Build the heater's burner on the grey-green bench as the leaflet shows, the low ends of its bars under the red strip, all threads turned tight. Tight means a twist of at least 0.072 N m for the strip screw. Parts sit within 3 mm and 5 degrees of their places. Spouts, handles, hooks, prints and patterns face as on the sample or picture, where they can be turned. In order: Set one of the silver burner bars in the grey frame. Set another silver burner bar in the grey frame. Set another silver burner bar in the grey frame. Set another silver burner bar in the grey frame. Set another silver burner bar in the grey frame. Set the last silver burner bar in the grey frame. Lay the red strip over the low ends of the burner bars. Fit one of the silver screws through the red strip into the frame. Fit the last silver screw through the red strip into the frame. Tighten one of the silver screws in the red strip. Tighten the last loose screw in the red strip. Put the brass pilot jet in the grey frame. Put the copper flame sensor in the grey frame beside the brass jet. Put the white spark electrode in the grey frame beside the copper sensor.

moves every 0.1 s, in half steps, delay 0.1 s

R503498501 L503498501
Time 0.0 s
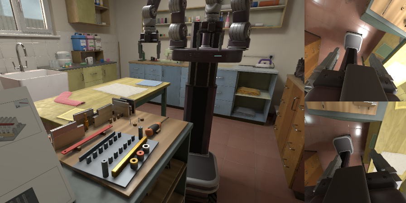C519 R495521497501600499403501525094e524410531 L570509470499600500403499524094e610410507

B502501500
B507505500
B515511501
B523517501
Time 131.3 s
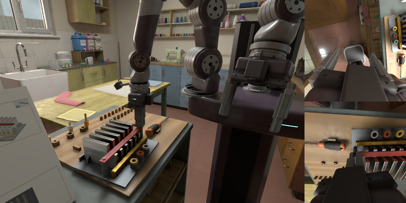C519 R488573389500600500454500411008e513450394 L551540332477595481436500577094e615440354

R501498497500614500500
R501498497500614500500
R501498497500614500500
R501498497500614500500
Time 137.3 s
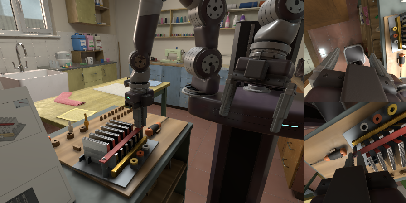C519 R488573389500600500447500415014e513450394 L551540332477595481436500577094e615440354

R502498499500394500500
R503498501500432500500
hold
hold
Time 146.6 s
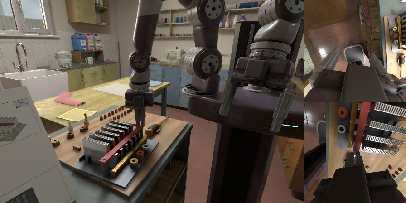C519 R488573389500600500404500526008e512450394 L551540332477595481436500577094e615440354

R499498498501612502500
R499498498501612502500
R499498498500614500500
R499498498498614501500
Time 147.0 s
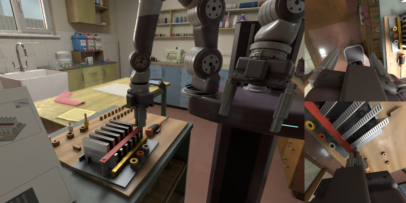C519 R489573389500600500455500589008e512450393 L551540332477595481436500577094e615441354

R499498498499614503500
R499498498499614503500
R499498498500612500500
R499498498500612500500
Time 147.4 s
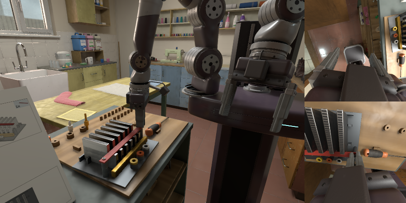C519 R489573389500600500536500593008e512450393 L551540332477595481436500577094e615441354

R499498498498614501500
R500498500499614503500
R500498500501614502500
R500498500500614500500
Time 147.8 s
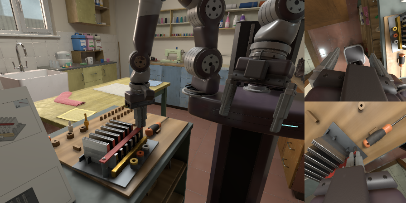C519 R488573389500600500593500536008e512450393 L551540332477595481436500577094e615440354

R500498500500614500500
R500498500500614500500
R500498500501612502500
R500498500501612502500
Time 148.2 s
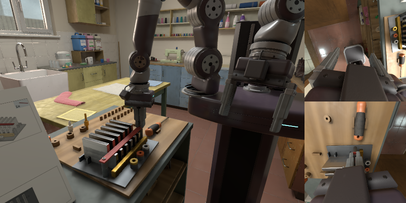C519 R488573389500600500589500455008e512450394 L551540332477595481436500577094e615440354

R500498500500614500500
R500498500500606500500
R500498500501568502500
R500498500501526502500
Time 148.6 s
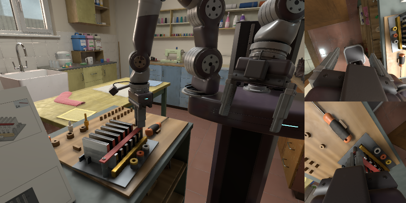C519 R488573389500600500539500408008e512450394 L551540332477595481436500577094e615440354

hold
hold
R502498499500498500510
R502498499500498500506
hold
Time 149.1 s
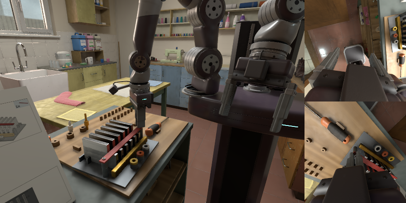C519 R488573389500600500538500407016e512450393 L551540332477595481436500577094e615440354

hold
R502498499500478500500
R502498499500436500500
R502498499500404500500
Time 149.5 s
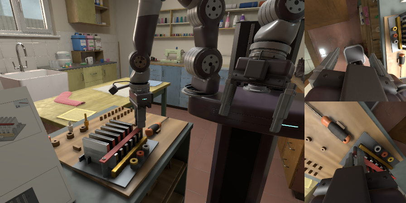C519 R488573389500600500549500413014e512450393 L551540332477595481436500577094e615440354

R503498501500394500500
R503498501500394500500
R502498499500394500500
R502498499500394500500
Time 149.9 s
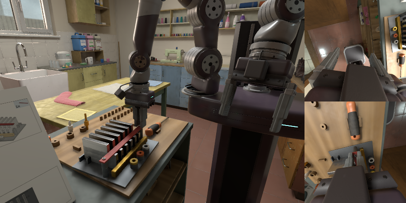C519 R488573389500600500596500471014e513450393 L551540332477595481436500577094e615440354

R500498500500394500500
R500498500500394500500
R502498499500392500500
R502498499500392500500
